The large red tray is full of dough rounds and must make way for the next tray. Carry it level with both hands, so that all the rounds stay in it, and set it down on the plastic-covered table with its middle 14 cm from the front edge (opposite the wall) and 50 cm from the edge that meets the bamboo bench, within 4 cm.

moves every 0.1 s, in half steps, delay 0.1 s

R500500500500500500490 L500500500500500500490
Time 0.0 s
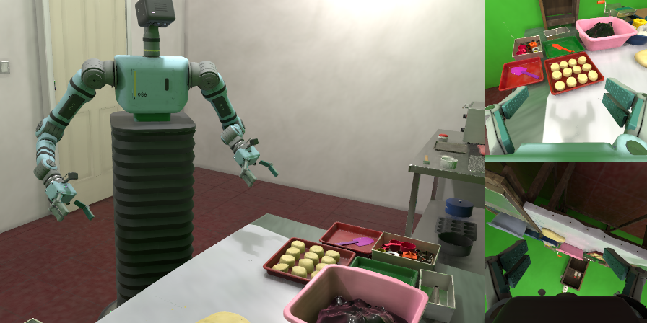C516 R373656606565552445540538584120e320604691 L529633658560556442430502429120e497605751

R507494498497498500500 L506502497
R520486496494494500483 L514504491500498503480
R544470494489488500500 L532506477500498506500
R570454492483480501488 L550506464500496508489
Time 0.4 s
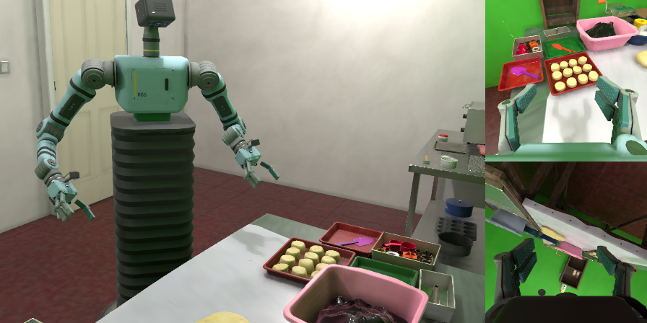C516 R376654605567551446537540584101e321604691 L531634656560556443430501428100e498605750

R587442488477474501500 L563502455500494508500
R597436486473472500488 L572496452502494510486
R603430486470470500500 L576490453500494511500
R603428486473470500488 L576482456500494511487
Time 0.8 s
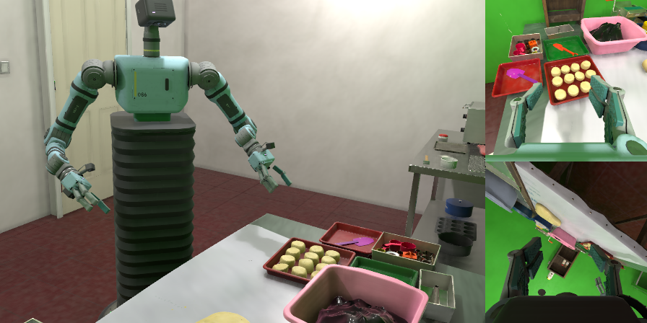C516 R394643603575543450523554581081e328610688 L544634647558560445433497426079e509603740

R599430488473470500500 L575476460500494511500
R601430487473468500488 L573468462500494511488
R601430487473468500500 L574462464499494510500
R601430487473468500488 L574456467499494510487
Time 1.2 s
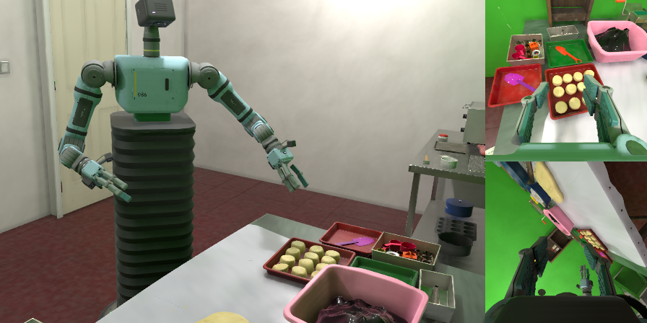C516 R415629600584535459506569572062e344617681 L559629639555565448437492423059e520598729

R601430487470470500500 L572452472499492510500
R601430487470470500488 L570448475500492511487
R600430489472468501500 L567442480500494511500
R599430488473468500488 L564438483499494510488
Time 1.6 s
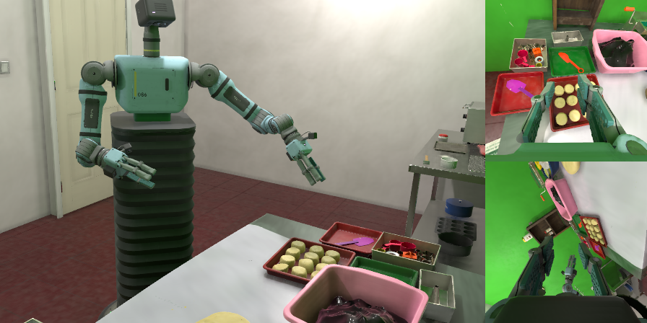C516 R435615597591528471492582556042e364618670 L574620633552570451442487420038e527591719

R596432488473470500500 L560434488500494508500
R600430489472470501488 L560430490500492508487
R599432488472470501500 L555426496500492508500
R599432488472470501500 L550424499500492508500
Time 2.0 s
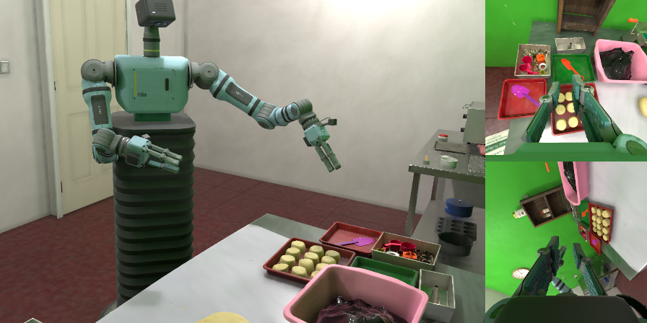C516 R456602594596525486482591537023e383612657 L586607630548574454446483417018e532584709

R599430488472472501500 L544420502500494508500
R597430489472472501500 L540418507500494508500
R592434489475472501500 L534418510499492507500
R589436489475474501500 L526418513499492507500
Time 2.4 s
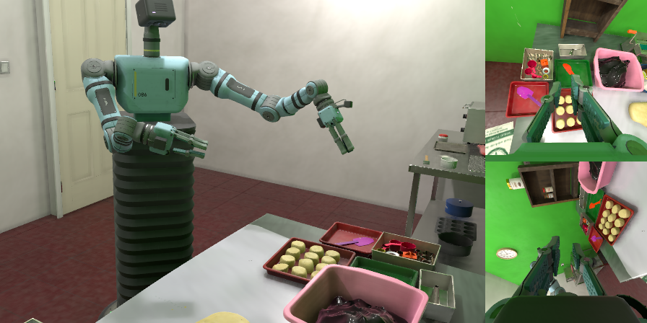C516 R476588591597524502476596514023e398598645 L595591631544578456451480415018e534574699

R572446490477480501500 L517434511500494506500
R549462494485488502500 L509454508502496504500
R525478496492494500500 L503474506
R508492500 L499488501500498500500
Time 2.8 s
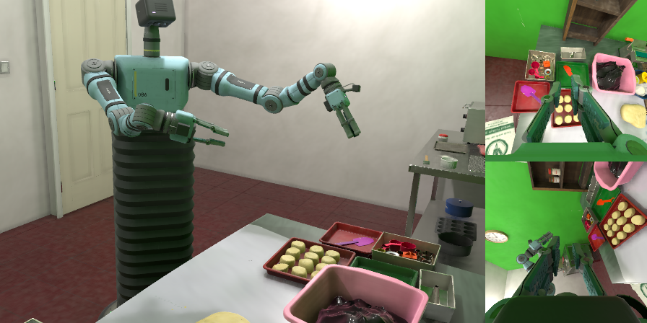C516 R490579590596526512474597498023e405579634 L599579633542580457455477414018e536564692

hold
hold
L500500500
L500502500
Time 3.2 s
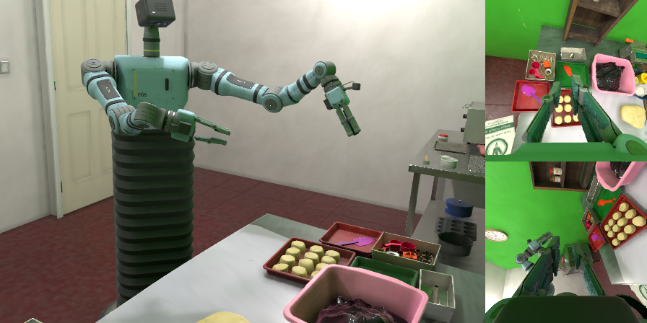C516 R490578590596526512474597497023e406578634 L599578633542580457455477413018e536563692

R500506500e500506500 L500508500e500506500
R499514499e500512500 L500512500e500514500
R499522499e499522499 L499520501e500522500
R499526499e500528500 L499526501e500528500
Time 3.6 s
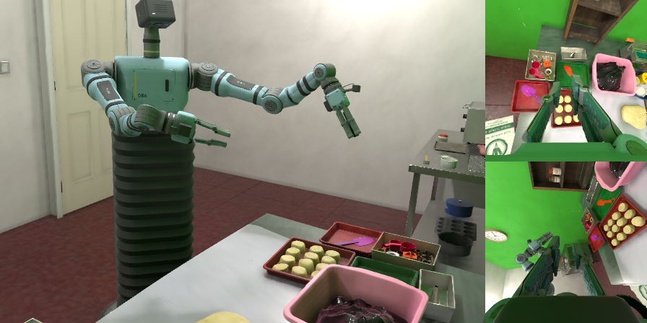C516 R490581590596526511474597497023e406579634 L599580633542580457455477413018e535565692

R500532500e500536500 L500534500e500534500
R500538500e500540500 L500538500e499540499
R500546500e500546500 L500546500e500546500
R500552500e500548500 L499552501e500550503
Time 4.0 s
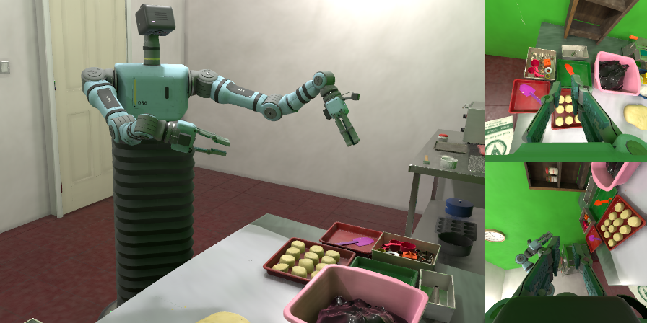C516 R490588590596526511474597497023e406586634 L599588633542580457455477413018e536571692

R500554500e499548501 L499554501e500550503
R499548501e499546501 L499548499e500546503
R499542501e500544500 L499542499e500542500
R499538501e500540500 L497538500e500540497
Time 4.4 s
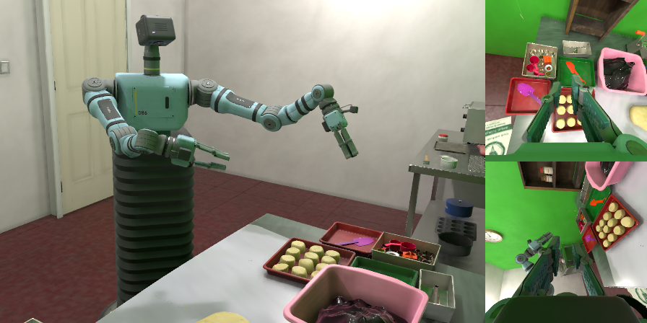C516 R490599590596526511474597497023e406596634 L599599633543580457455477413018e536582692

R500540500e500540500 L499540501e500540500
R499540499e500540500 L499540501e500540500
R499538499e500540500 L500538500e500540497
R500538500e500542500 L500538500e500540497
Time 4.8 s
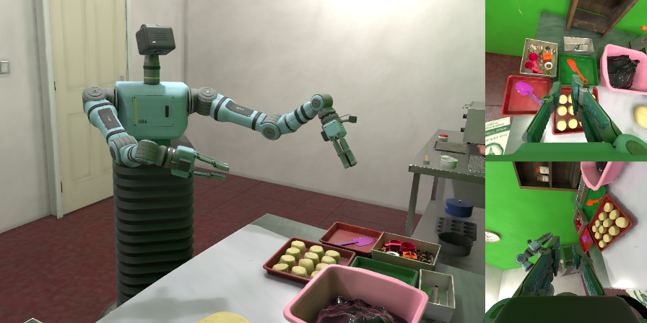C516 R490607590596526511474597497023e406604634 L599607633542580457455477413018e536590692

R499544501e500546500 L500544500e500544500
R499542501e500542500 L499542501e500542500
R500542500e500540500 L499540501e500542500
R500540500e500542500 L499540501e500542500
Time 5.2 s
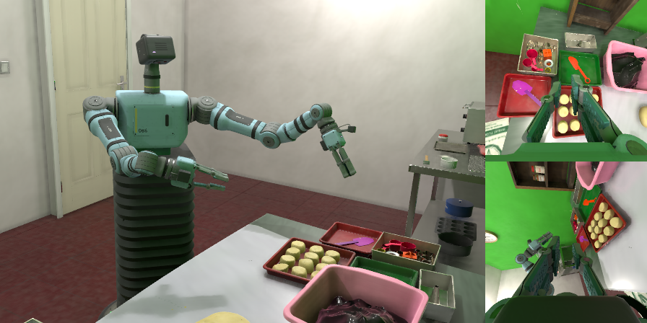C516 R490616590596526512474597497023e406613634 L599615633542580457455477413018e536599692

R500542500e500544500 L500544500e500544500
R499544501e500544500 L500542500e499542499
R500542500e500542500 L499542499e499542499
R500540500e500542500 L499540499e500542500
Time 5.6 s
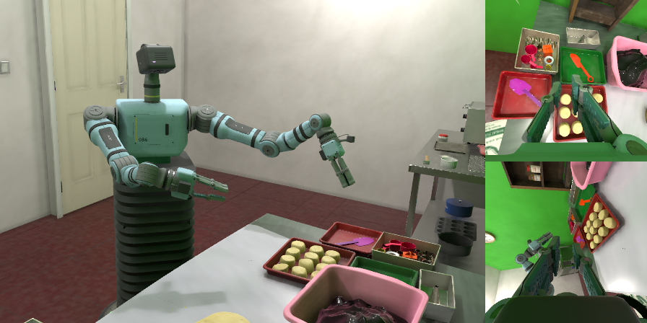C516 R490625590596526512474597497023e406622634 L599624633542580457455477413018e536608692

R499542499e500542500 L499542501e500542500
R497542500e500542500 L499540501e500542500
R499542501e500542500 L500542500e500542500
R500540500e500542500 L500542500e499542499
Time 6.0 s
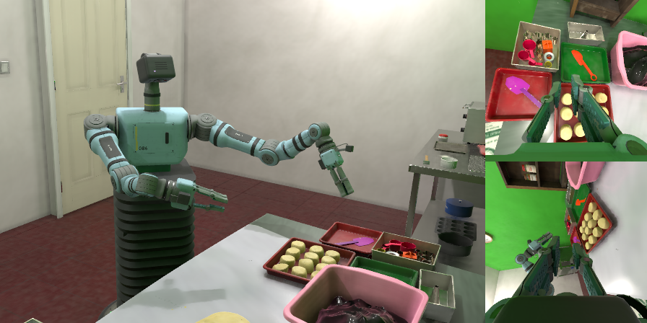C516 R490633590596526512474597497023e406630634 L599633633542580457455477413018e536616692

R500542500e500542500 L500542500e500542500
R500544500e500544500 L499544501e500544500
R499542501e500544500 L500542500e500542500
R500540500e500542500 L500540500e499542499
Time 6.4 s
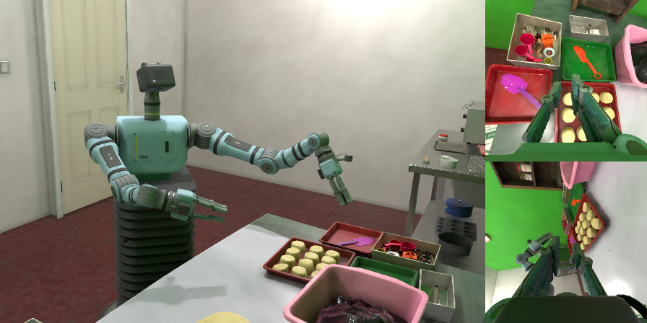C516 R490642590596526511474597497023e406639634 L599642633542580457455477413018e536625692

R500542500e500544500 L499542499e499542499
R500546500e500544500 L497544500e500546500
R497546500e500544500 L499544501e500544500
R497546500e500544500 L499544501e500544500
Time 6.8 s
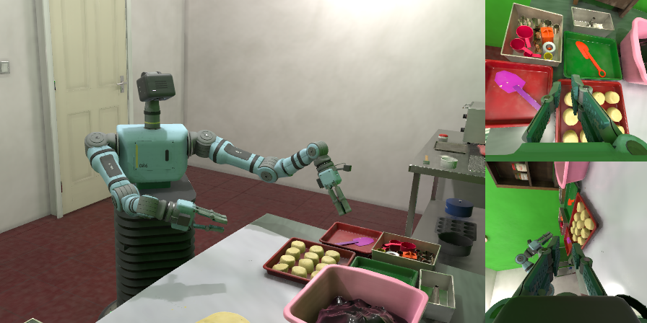C516 R490651590596526512474597497023e406648634 L599651633542580457455477413018e535634692

R500542500e500542500 L500542500e500542500
R500540500e500542500 L500542500e500542500
R500542500e500544500 L500544500e500544500
R500544500e500544500 L500544500e500544500
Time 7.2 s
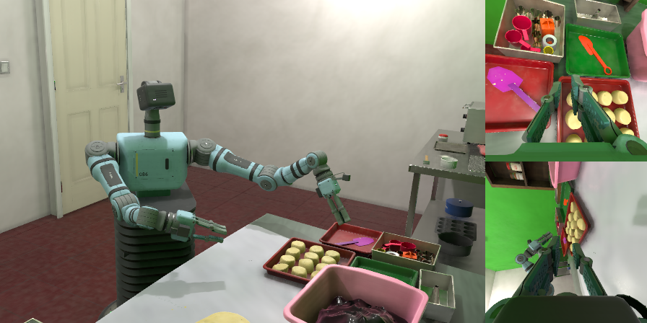C516 R490660590596526511474597497023e406657634 L599659633542580457455477413018e536643692

R500542500e500544500 L500542500e500542500
R499542501e500544500 L499540501e500542500
R499544501e500544500 L499542501e500544500
R500542500e500542500 L500542500e500542500
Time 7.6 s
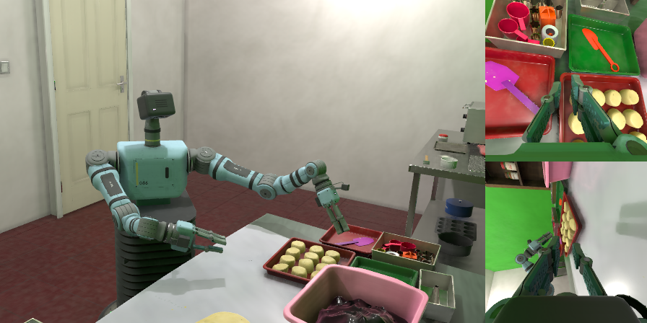C516 R490669590596526512474597497023e406666634 L599668633542580457455477413018e536652692

R500540500e500542500 L499542499e500542497
R500534500e501540499 L499536499e500540497
R500526500e501536499 L500526500e500532494
R499520501e501526499 L499520501e501524496
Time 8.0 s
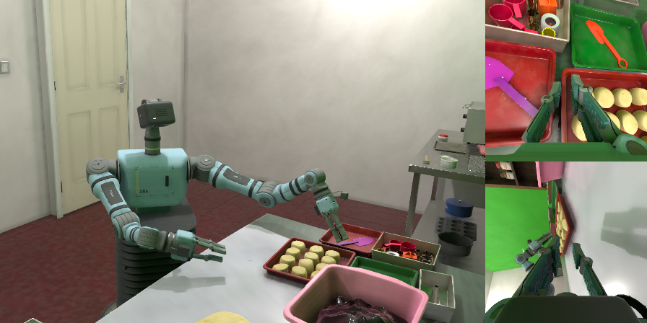C516 R490676590596526511474597497023e406674634 L599676633542580457455477413018e535660692

R499512501e500516500 L499512501e500514500
R499508501
hold
R499502499
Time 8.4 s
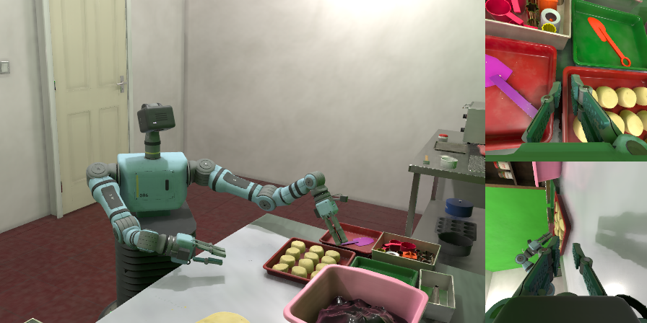C516 R490679590596526511474597497023e406678634 L599678633542580457455477413018e536664692

hold
hold
L505514494
L509528490
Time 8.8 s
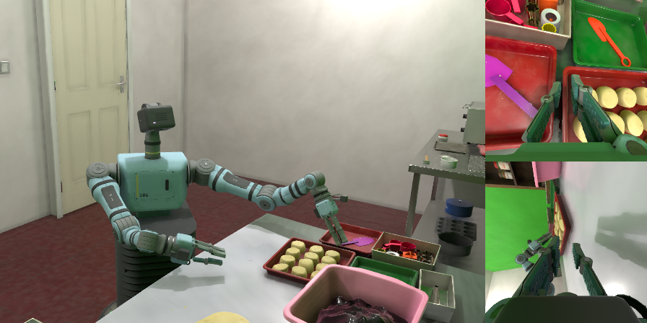C516 R490679590596526511474597497023e406678634 L599678633542580457455477413018e536664692

L512532487
L512526487
L511522488
L509518490
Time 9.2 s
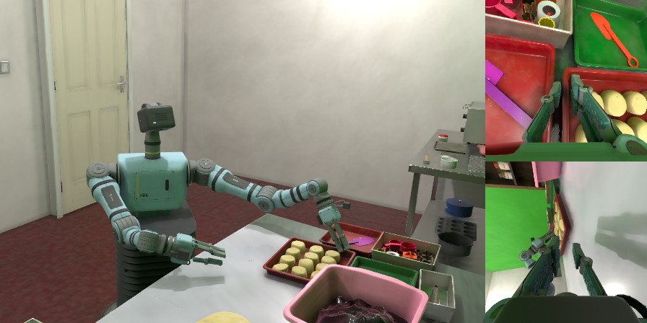C516 R490679590596526511474597497023e406678634 L601684631542580457455477413018e535664690

L507514493
L504508496
hold
hold
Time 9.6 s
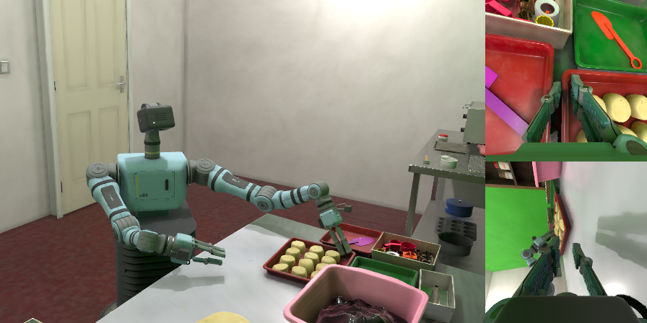C516 R490679590596526511474597497023e406678634 L602686629543580457455478413018e534663688

L501504499500500500483
hold
hold
L500502500
R500500500
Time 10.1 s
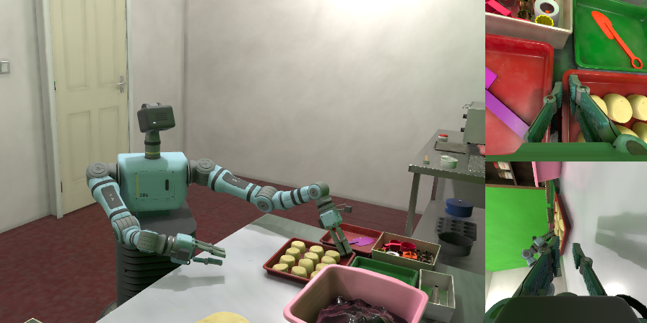C516 R490679590596526511474597497023e406678634 L603687629542580457455478414011e534664688

hold
hold
R503504500 L493502496
R503506500 L481502491501500501500
R506510500 L464502483501504501500
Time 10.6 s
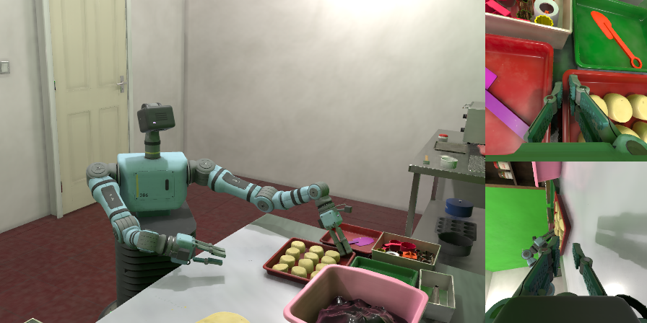C516 R490679590596526512474597497023e406678634 L602687629543579457455477414011e534664688

R507514501 L451502476501506501500
R509516502 L442502474501508501500
R510516501 L441502473501510501500
R510516501 L442502474501510501500
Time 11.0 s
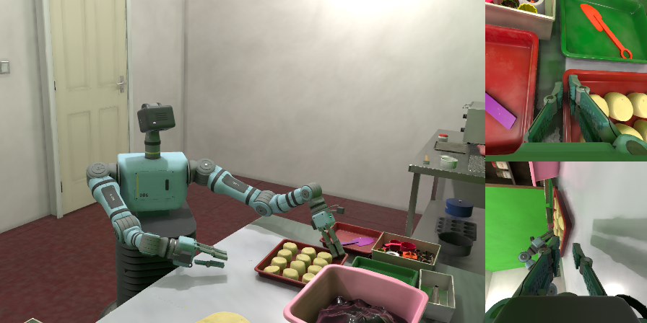C516 R492681590596526512474597497023e407678634 L594687625542579456453477415011e533669689

R508516500 L447502475503510503500
R506512500 L457502479
R504508498 L468502484501506501500
L483502492
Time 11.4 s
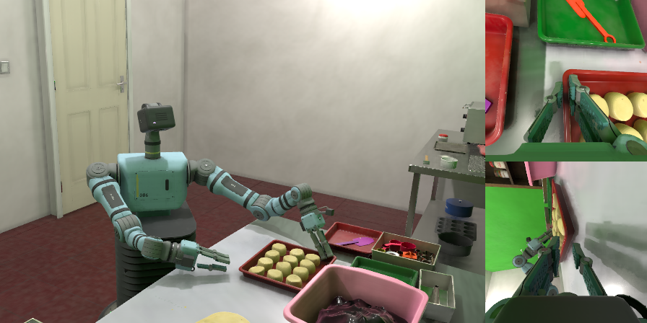C516 R494685590596526512475597497023e407677634 L583687620540579454449478417011e531673688

hold
hold
hold
R512502492500504500500
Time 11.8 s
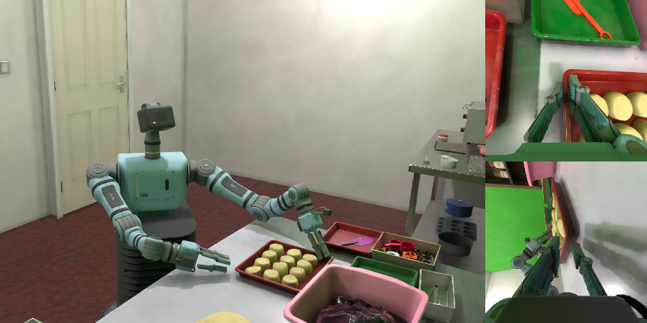C516 R494685590596526512474597497023e407677634 L582687620539579453448477418011e530674688

R525506485500508497500
R533508487
R532508494500504500500
R525506499499504501500
